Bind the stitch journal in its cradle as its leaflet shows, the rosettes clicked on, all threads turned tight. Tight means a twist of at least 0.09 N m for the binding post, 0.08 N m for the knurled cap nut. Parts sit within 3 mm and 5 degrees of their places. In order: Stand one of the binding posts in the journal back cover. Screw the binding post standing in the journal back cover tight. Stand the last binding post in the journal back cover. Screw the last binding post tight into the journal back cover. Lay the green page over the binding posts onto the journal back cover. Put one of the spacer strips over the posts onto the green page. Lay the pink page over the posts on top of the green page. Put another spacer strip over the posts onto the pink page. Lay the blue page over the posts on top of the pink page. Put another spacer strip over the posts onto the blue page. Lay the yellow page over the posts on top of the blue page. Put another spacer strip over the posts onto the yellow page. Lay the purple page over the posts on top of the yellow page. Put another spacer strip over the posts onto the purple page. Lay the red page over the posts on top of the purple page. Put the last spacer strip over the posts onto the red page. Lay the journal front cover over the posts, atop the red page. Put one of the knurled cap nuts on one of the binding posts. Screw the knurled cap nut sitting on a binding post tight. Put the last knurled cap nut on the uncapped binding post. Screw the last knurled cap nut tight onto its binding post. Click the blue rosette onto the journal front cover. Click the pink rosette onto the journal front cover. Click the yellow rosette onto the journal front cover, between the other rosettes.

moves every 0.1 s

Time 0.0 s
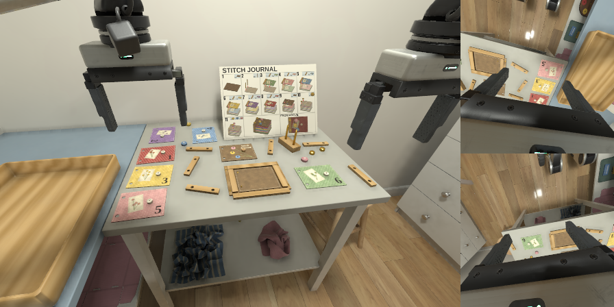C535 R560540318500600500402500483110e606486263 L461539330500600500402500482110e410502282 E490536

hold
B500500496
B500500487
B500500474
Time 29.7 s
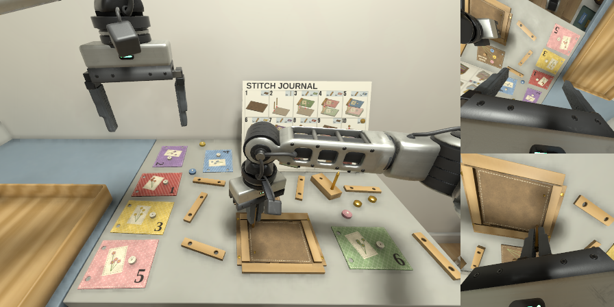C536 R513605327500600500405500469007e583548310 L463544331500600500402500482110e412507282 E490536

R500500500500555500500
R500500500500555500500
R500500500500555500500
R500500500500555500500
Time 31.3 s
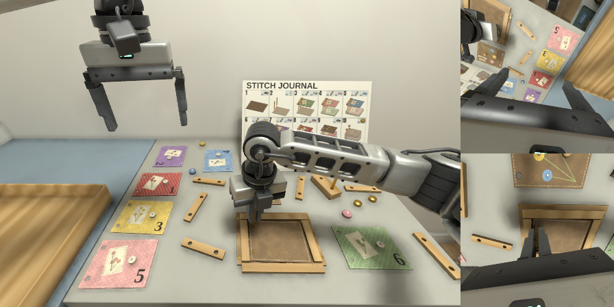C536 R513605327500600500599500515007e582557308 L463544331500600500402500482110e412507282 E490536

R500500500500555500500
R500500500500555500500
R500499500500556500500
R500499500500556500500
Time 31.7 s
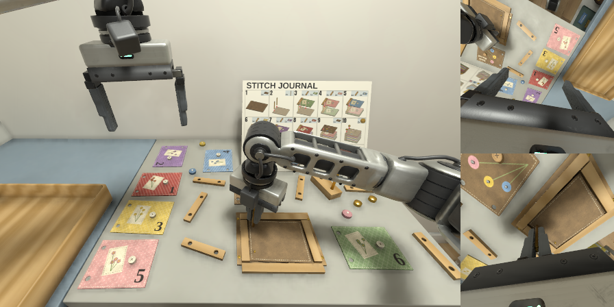C536 R513605327500600500577500437007e582560307 L463544331500600500402500482110e412507282 E490536

R500500500500553499500
R500500500500545500500
R500500500500534500511
R500500500500518500500
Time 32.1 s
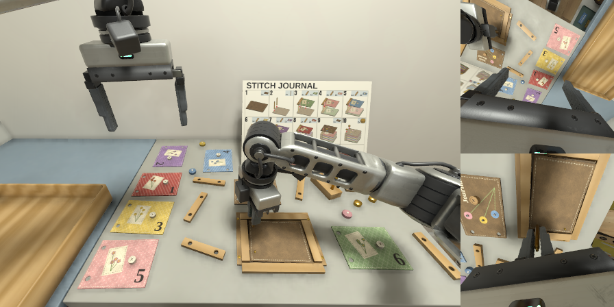C536 R513605327500600500528500404018e581563306 L463544331500600500402500482110e412507282 E490536

R499500500500506500500
hold
hold
hold
R500500500500487500500
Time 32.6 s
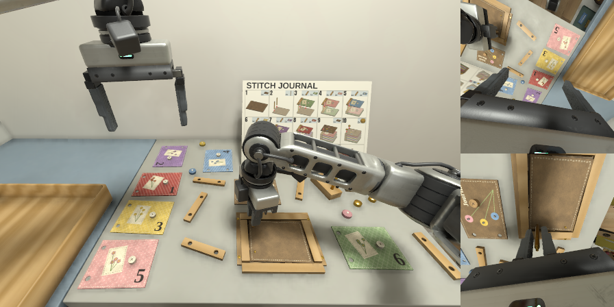C536 R513605327500600500529500404018e581563306 L463544331500600500402500482110e412507282 E490536

R500500500500473500500
R501500500500460500500
R501500500500450500500
R500500499500445500500
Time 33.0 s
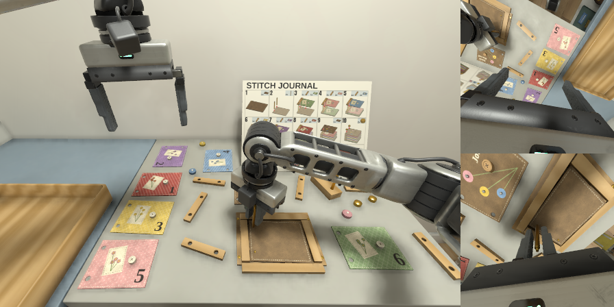C536 R513605327500600500580500440018e581561307 L463544331500600500402500482110e412507282 E490536

R499500500500445500500
R500500500500445499500
R501500500500445500500
R500500500500445500500e502490502
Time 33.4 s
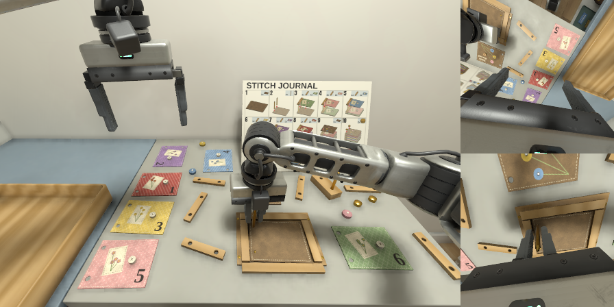C536 R513605327500600500598500519018e582558308 L463544331500600500402500482110e412507282 E490536

R500499500500445500500
R500500500500444500500
R500500500500444500500
R500500500500445500500
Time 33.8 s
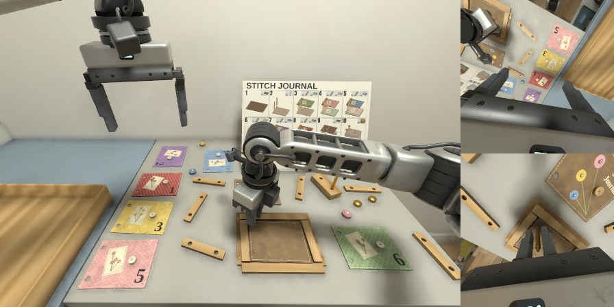C536 R513605327500600501552499585018e583554308 L463545331500600500402500482110e412508282 E490536

R500500500500445500500
R500500500500445500500
R500500500500445500500
R500500500500445500500
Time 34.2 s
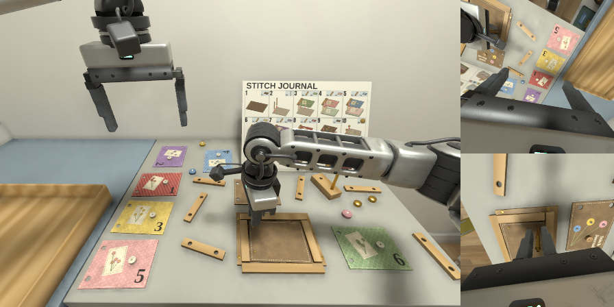C536 R513605327500600501473499596018e583552309 L463545331500600500402500482110e412508283 E490536

R500500500500444500500
R500500500500444500500
R500500500500445500500
R500500500500445500500
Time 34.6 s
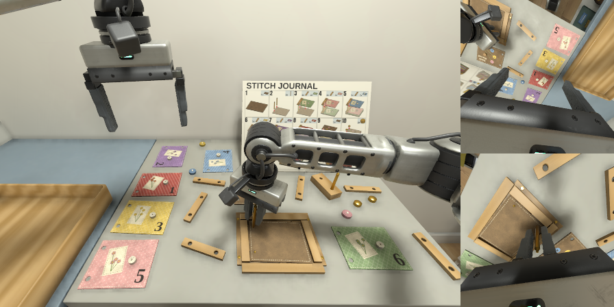C536 R513605327499600500411499545018e583550309 L463544331500600500402500482110e412508282 E490536

R500500500500445499500
R500500500500445499500
R500500500500445500500
R500500500500445500500
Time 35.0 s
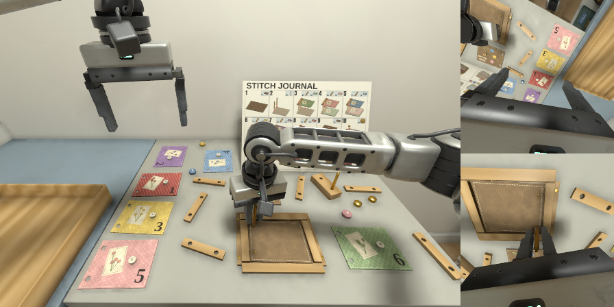C536 R513605327499600500406500465018e583548309 L463544331500600500402500482110e412508282 E490536

R500500500500446500500
R500500500500455500500
R500500500500466500482
R500500500500481499500
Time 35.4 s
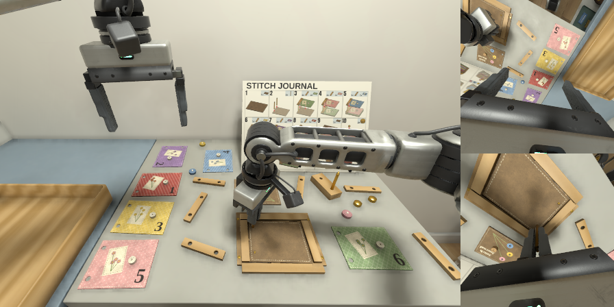C536 R513605327499600500443500418007e583547310 L463544331500600500402500482110e412508282 E490536

hold
hold
R500500500500502500500
R500500500500513500500
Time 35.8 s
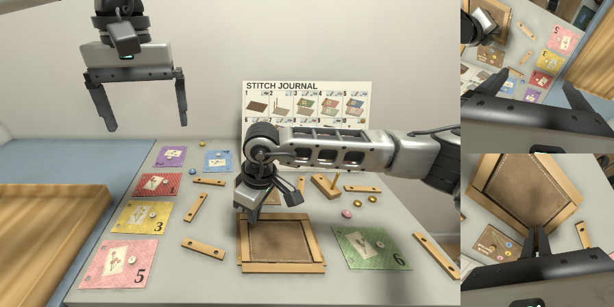C536 R513605327500600500442500419007e583547310 L463544331500600500402500482110e412508282 E490536

R500500500500526500500
R500500500500540500500
R500500500500550501500e500499500
R500500500500554501500
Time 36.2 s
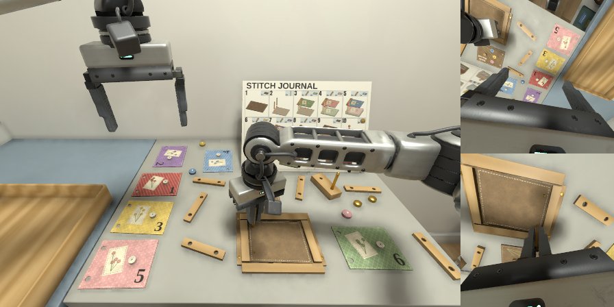C536 R513605327500600500405500469007e583548310 L463544331500600500402500482110e412507282 E490536

R500500500500555500500
R500500500500555500500
R500500500500555500500
R500499500500555500500
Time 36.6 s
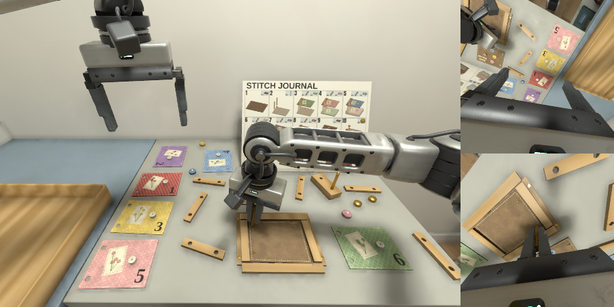C536 R513605327500600500413500549007e583549309 L463544331500600500402500482110e412507282 E490536

R500499500500556500500
R500500500500556501500
R500500500500555501500
R500500500500555500500
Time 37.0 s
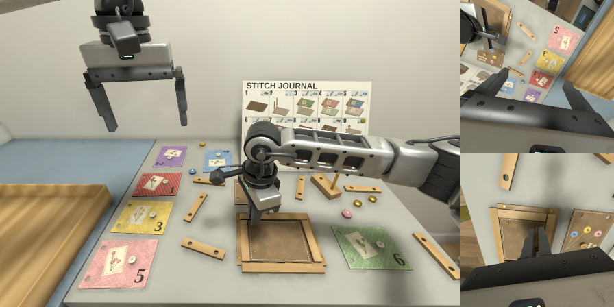C536 R513605327500600500477500597007e583551309 L463544331500600500402500482110e412507282 E490536

R500500500500555500500
R500500500500555500500
R500500500500555500500
R500500500500556500500
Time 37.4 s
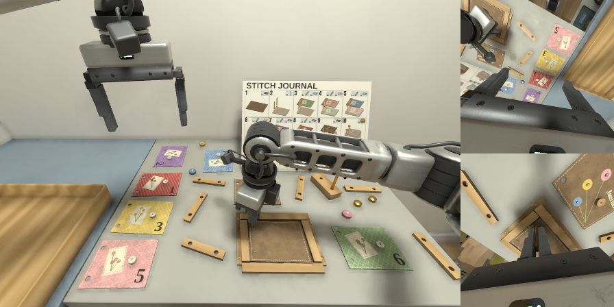C536 R513605327500600500556500583007e583554308 L463544331500600500402500482110e412507282 E490536

R500500500500556500500
R500500500500555500500
R500500500500555500500
R500500500500555500500
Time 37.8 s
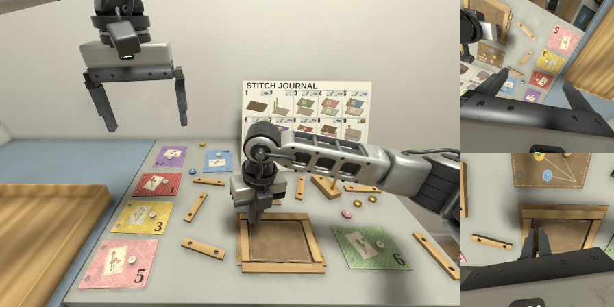C536 R513605327500600500599500515007e582557308 L463544331500600500402500482110e412507282 E490536

R500500500500555499500
R500500500500555499500
R500500500500556500500
R500500500500556500500e499504499
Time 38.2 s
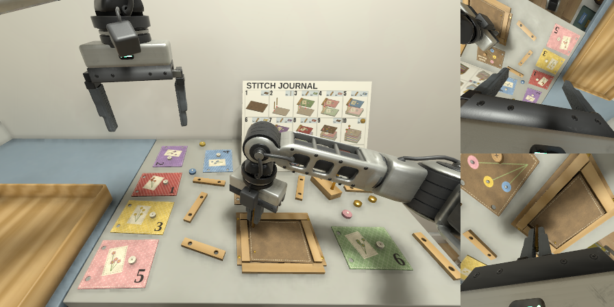C536 R513605327500600500577500437007e582560307 L463544331500600500402500482110e412507282 E490536

R500500500500553500500
R500499500500545500500
R500499500500534500511
R500500500500518500500
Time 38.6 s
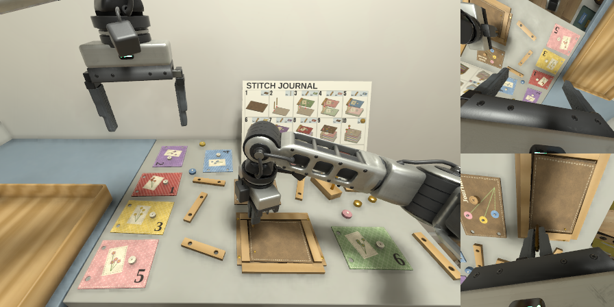C536 R513605327500600500529500404018e581562306 L463544331500600500402500482110e412507282 E490536

R500500499500506500500
hold
R500500500
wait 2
R500500500500487500500
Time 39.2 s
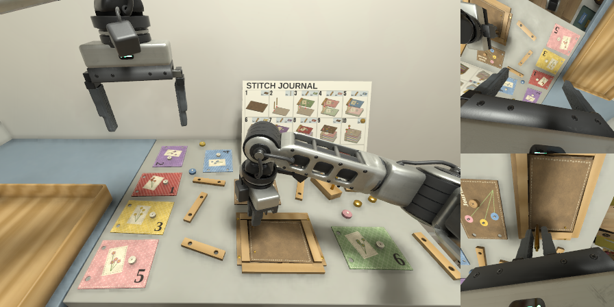C536 R513605327500600500527500404018e581562306 L463544331500600500402500482110e412507282 E490536

R500500500500473500500
R500500500500460500500
R500500500500450500500
R500500500500446500500
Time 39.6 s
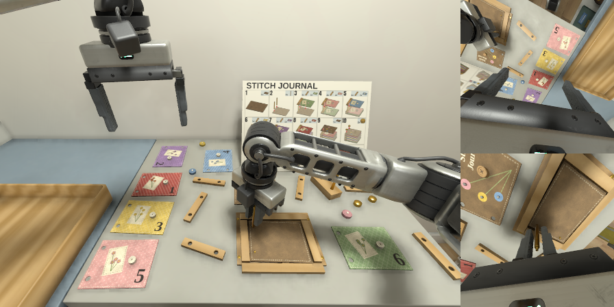C536 R513605327500600500574500433018e582560307 L463544331500600500402500482110e412507282 E490536

R500500500500445499500
R500500500500445500500
R500500500500444500500
R500500501500444500500
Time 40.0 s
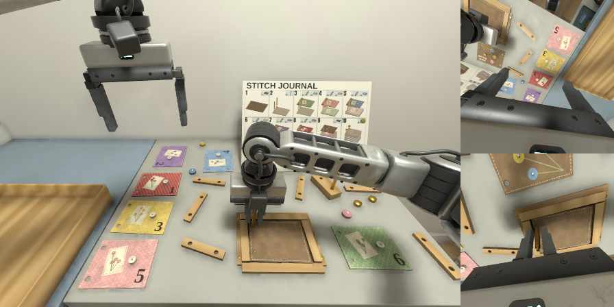C536 R513605327500600500600500509018e582557308 L463544331500600500402500482110e412507282 E490536

R500500500500445500500
R500500500500445500500
R500500500500445500500
R500500500500445500500
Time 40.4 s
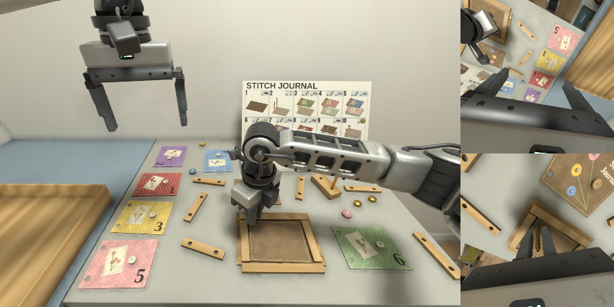C536 R513605327500600500561499579018e582554308 L463544331500600500402500482110e412507282 E490536

R500500500500445500500
R500499500500444500500
R500499500500444500500
R500500500499445500500
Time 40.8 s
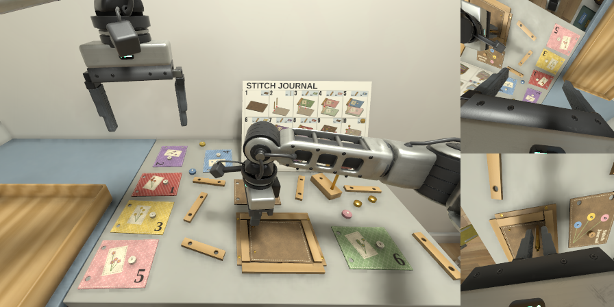C536 R513605327500600501483499598018e583552309 L463544331500600500402500482110e412507282 E490536

R500500500499445500500
R500500500500445500500
R500500500500445500500
R500500500500445500500
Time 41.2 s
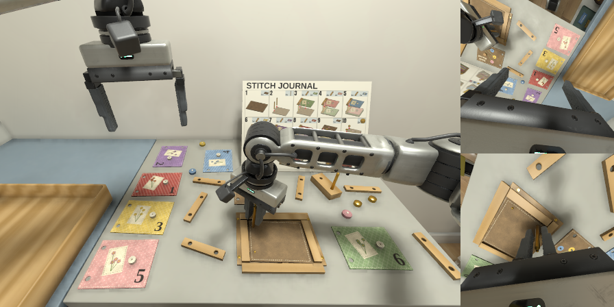C536 R513605327500600500416500554018e583550309 L463544331500600500402500482110e412507282 E490536

R500500500500445500500
R500500500500444500500
R500500500500444500500
R500500500500445500500e501492501
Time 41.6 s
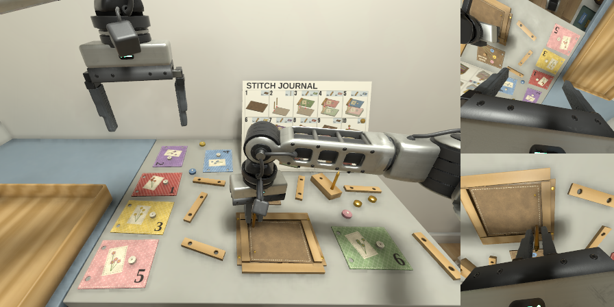C536 R513605327500600500403500474018e583549309 L463544331500600500402500482110e412507282 E490536

R500500500500447500500
R500500500500455500500
R500500500500466500482
R500500500500482500500
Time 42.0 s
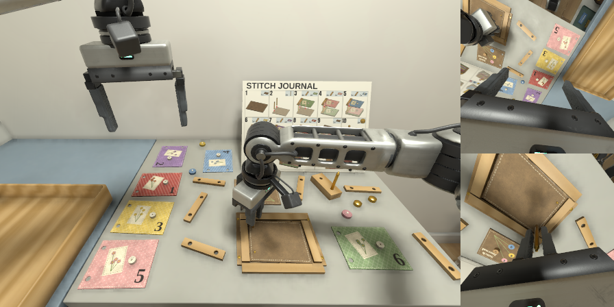C536 R513605327500600500440499420009e583546310 L463545331500600500402500482110e412508283 E490536

R500500500500494500500
hold
R500500500500502500500
R500500500500513500500
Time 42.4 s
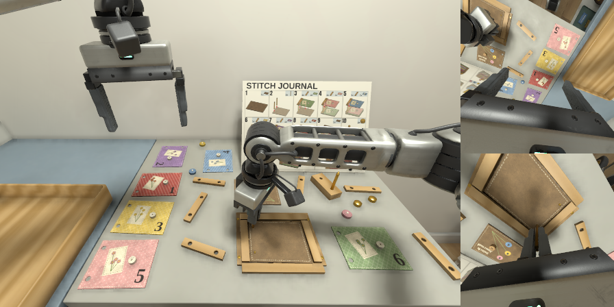C536 R513605327500600500444500417007e583546310 L463545331500600500402500482110e412508283 E490536

R500500500500526500500
R500500500500540500500
R500500500500550500500
R500500500500554500500
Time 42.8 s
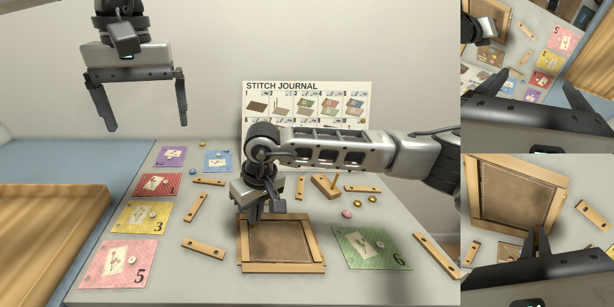C536 R513605327500600500409500459007e583548310 L463545331500600500402500482110e412508282 E490536

R500500500500555500500
R500500500500555500500
R500500500500555500500
R500500500500555500500
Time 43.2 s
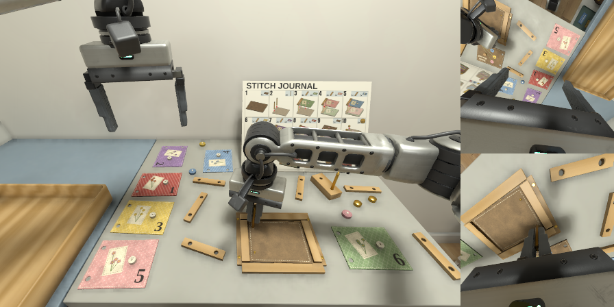C536 R513605327500600500408500539007e583550309 L463544331500600500402500482110e412508282 E490536

R500500500500556500500
R500500500500556500500
R500500500500555500500
R500500500500555500500e500501500
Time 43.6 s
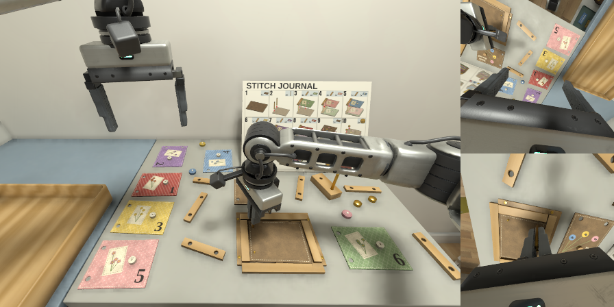C536 R513605327500600500467500594007e583552309 L463544331500600500402500482110e412508282 E490536

R500500500501555500500
R500500500501555500500
R500500500500555500500
R500500500500555500500
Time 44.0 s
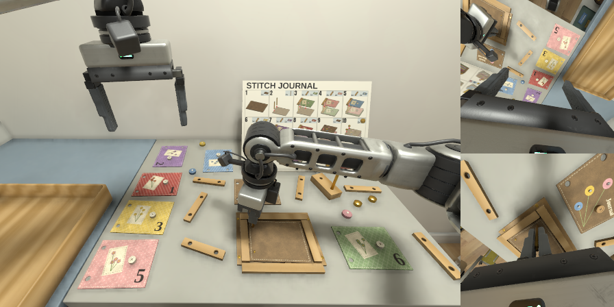C536 R513605327500600500547500588007e583553309 L463544331500600500402500482110e412507283 E490536

R500500500500556500500
R500500500500556500500
R500500500500555500500
R500500500500555500500
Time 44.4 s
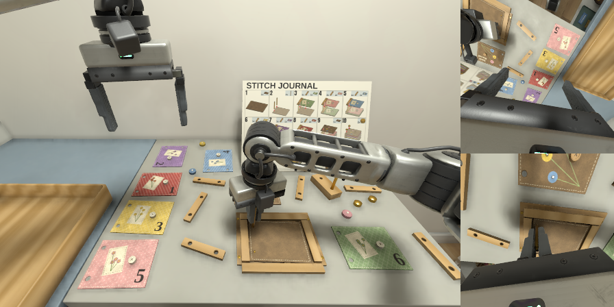C536 R513605327500600500597500525007e582556308 L463544331500600500402500482110e412507282 E490536

R500500500500555500500
R500500500500556499500
R500500500500556499500
R500500500500556500500
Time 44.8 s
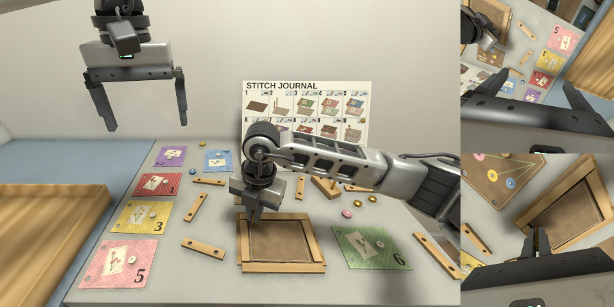C536 R513605327500600500584500446007e582559307 L463544331500600500402500482110e412507282 E490536

R500500500500554500500
R500500500500546500500
R500500500500534500500
R500500499500519500500
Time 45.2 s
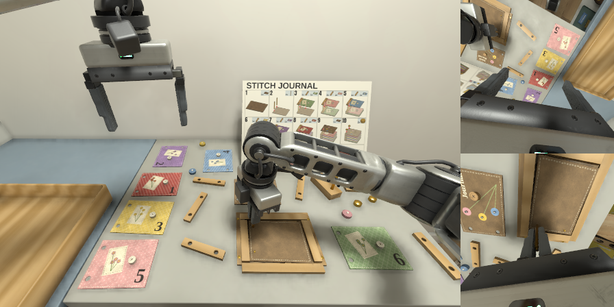C536 R513605327500600500532500405007e581562306 L463544331500600500402500482110e412507282 E490536

hold
hold
hold
R500500500500500500511
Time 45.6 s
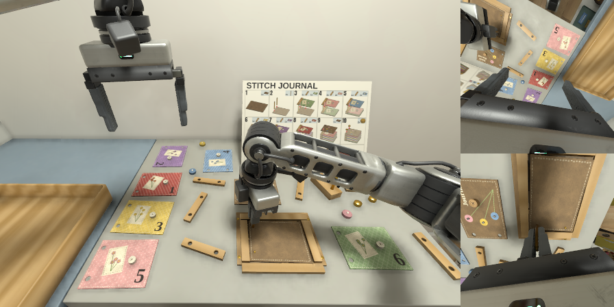C536 R513605327500600500527500404007e581562306 L463544331500600500402500482110e412507282 E490536

hold
hold
hold
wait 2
R500492500
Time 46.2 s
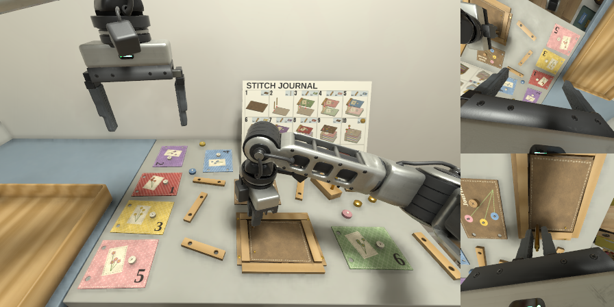C536 R513605327500600500527500404018e581562306 L463544331500600500402500482110e412507282 E490536

R500483500
R500469500e498478508
R501457501500498499500e501461511
R509452505500488499500e510452507
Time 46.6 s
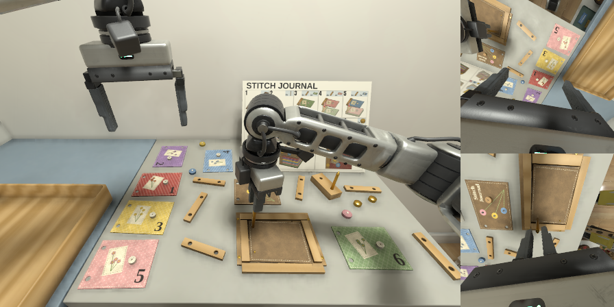C536 R513590327501600500530500405018e581553309 L463544331500600500402500482110e412507282 E490536

R519457509499475500508e517453500
R528475513499463500500e522470493
R534491516500455500500
R536500518500451500500
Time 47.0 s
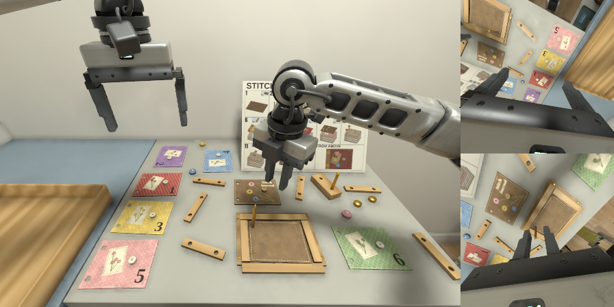C536 R526581334500600500577500437026e590540307 L463545331500600500402500482110e412507283 E490536

R536501519500450500500
R536500518500450500500
R536500518500450500500
R536500518500450499500
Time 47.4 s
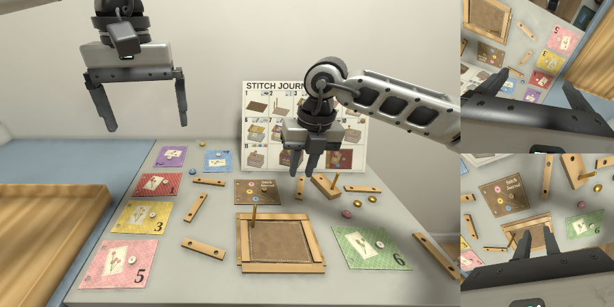C536 R542581342500600500600500506026e599540302 L463545331500600500402500482110e412508283 E490536

R536500518501450499500
R536500518500451500500
R536500518500451500500
R536500518500450500500
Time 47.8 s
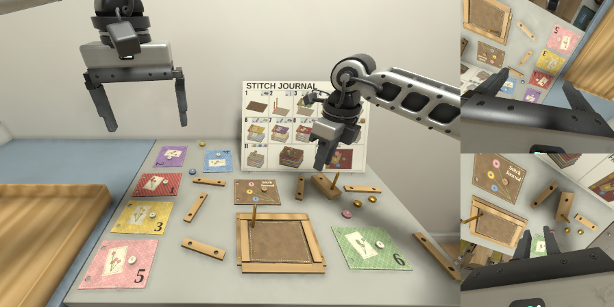C536 R557581350500600500570500571026e604540297 L463545331500600500402500482110e412508282 E490536

R536500518500450500500
R535500517501452500500
R532502516501455500500
R523512511500467500500
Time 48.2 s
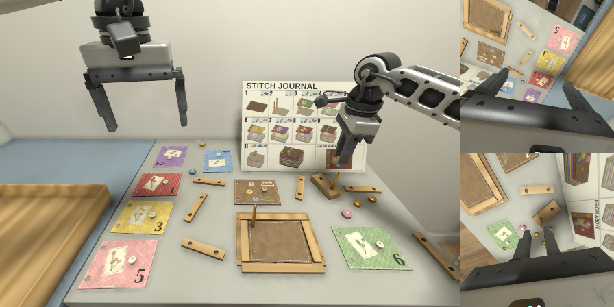C536 R571582357499600500510500600026e606539295 L463545331500600500402500482110e412508283 E490536

R514521507500480500500
R507521503500490499500
R502514501
R499506500
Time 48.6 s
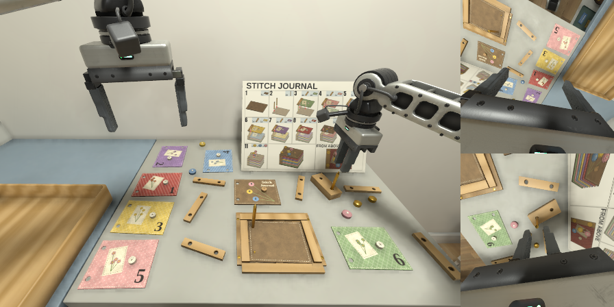C536 R574589358500600500497500600026e607542294 L463545331500600500402500482110e412508282 E490536

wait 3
R500500500
hold
hold
R500506500
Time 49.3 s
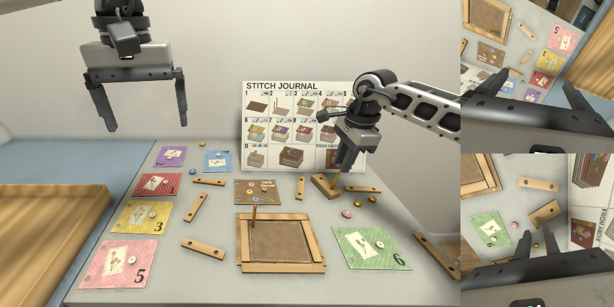C536 R574590358500600500497500600026e607542294 L463545331500600500402500482110e412508283 E490536

R500513500
R500520499
R501522499
R500520500e501503498
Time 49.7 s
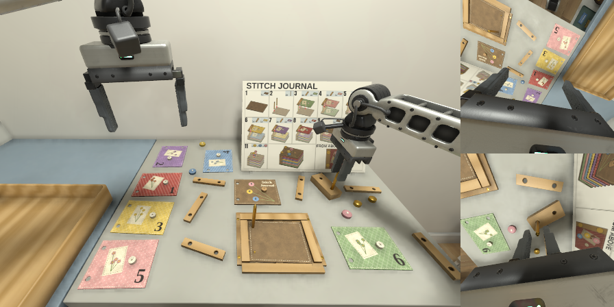C536 R574598358500600500497500600026e607544294 L463545331500600500402500482110e412508283 E490536

R500514500
R500509500
R500506500
hold
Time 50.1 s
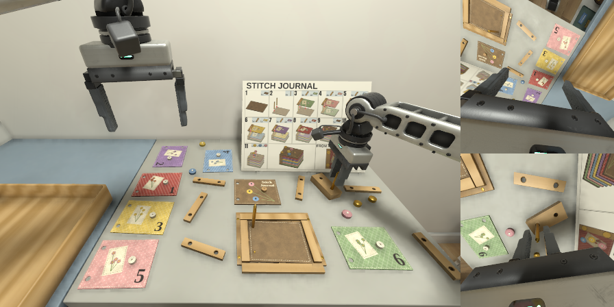C536 R574602358500600500497500600026e607545294 L463544331500600500402500482110e412507282 E490536

R500501500
R500500500500500500474
hold
hold
